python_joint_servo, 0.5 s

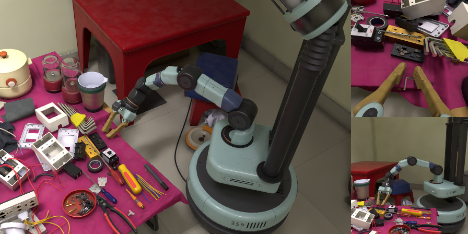R joints 14 62 70 -116 -44 -108, 533 24 298, 48 52 -70, 74 -68 0, 18. Torso joints 130. Camera 163 1020 1391, 9 -72 -69, -98 -19 8
arm.servo_j([0.250, 1.077, 1.218, -2.024, -0.767, -1.893])
arm.gripper.move(0.018)
torso.move(0.130)

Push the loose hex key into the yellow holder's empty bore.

arm.servo_j([0.280, 1.083, 1.196, -2.068, -0.828, -1.901])
arm.gripper.move(0.013)
